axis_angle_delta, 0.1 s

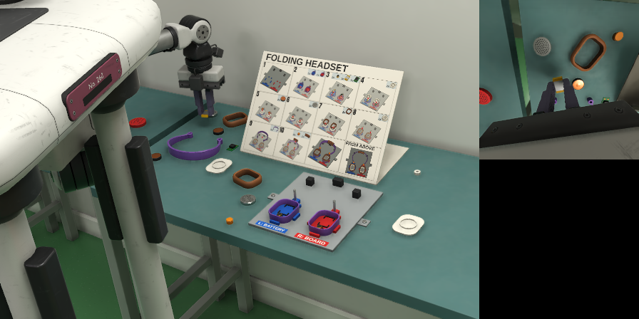R 864 8 787, 0 0 -100, -4 -100 0, 17. Base. Camera -642 -601 1546, 82 29 -49, 27 -96 -10

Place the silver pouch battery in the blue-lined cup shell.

position: -3.0 -2.4 3.0; rotation: 0.00 0.15 -0.99 1.9; gripper: 1.4
base: 0.0 0.0 0.0
